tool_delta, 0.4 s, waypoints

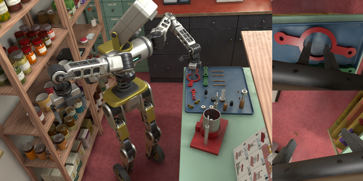R -356 760 766, 0 100 0, 80 0 60, 110. L 264 1123 1400, 0 100 0, 40 0 92, 29. Base. Camera 2031, -7 65 75, 99 11 0

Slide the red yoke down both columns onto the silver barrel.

L500500511500500500523 B500500500
